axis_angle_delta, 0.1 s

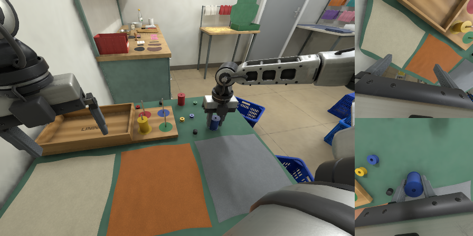R 390 -357 27, 0 0 -100, -42 -91 0, 37. L 370 70 195, 0 0 -100, 0 -100 0, 110. Base. Head -28 42. Camera 114 -39 409, 66 -35 -67, -47 -88 0

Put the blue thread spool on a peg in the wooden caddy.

right position: 0.0 0.0 0.6; gripper: 2.8
base: 0.0 0.0 0.0
head: 0.1 0.1
